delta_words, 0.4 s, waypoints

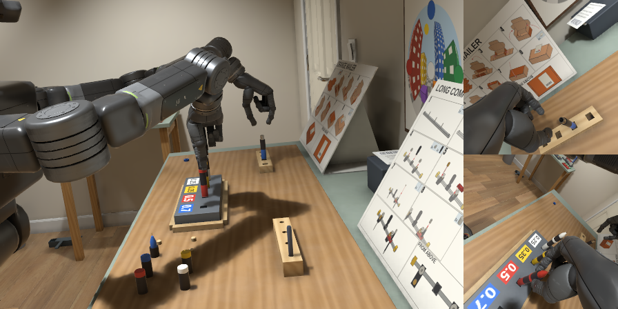R -90 251 970, 0 100 -1, -20 1 98, 3, tips 14 33 124, 16 59 125, 6 44 71, -10 40 63, -21 39 57. L 59 231 1291, 0 100 0, -100 0 0, 13, tips 15 -27 124, 15 -67 125, 7 -43 74, -10 -40 66, -21 -39 59. Base. Camera 371, -2 24 97, 100 10 0

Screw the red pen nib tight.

R left 1 up 1 cw 45 close 3t502513496i501490496m500500496r500500496l500500498 L right 0 tipaway 0 close 1t500500500i500501500m500500500r500500498l500500500 B500500500
